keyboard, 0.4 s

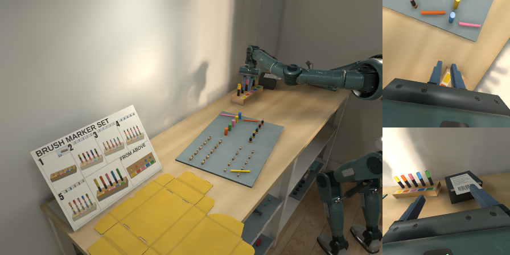R 613 687 1720, -87 18 45, 46 0 89, 110. L 317 665 1492, -11 96 -25, -92 0 40, 22. Base. Camera 795, 0 53 85, 100 0 0

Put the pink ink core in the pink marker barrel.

L> a11 f7 s19 i7 q15 l2
